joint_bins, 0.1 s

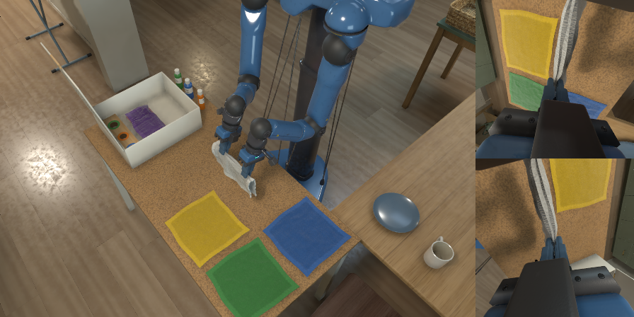R joints -40 14 110 -12 -110 -54, 459 46 212, 30 0 -95, 95 -2 30, 7. L joints -5 1 127 -2 -111 -87, 462 190 213, 30 0 -95, -95 2 -30, 7. Torso joints 736. Base. Camera 977 815 1408, -36 -47 -81, -78 63 -2

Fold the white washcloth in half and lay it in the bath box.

135 129 131 127 127 121 12 122 134 125 127 129 133 12 128 128 128 128
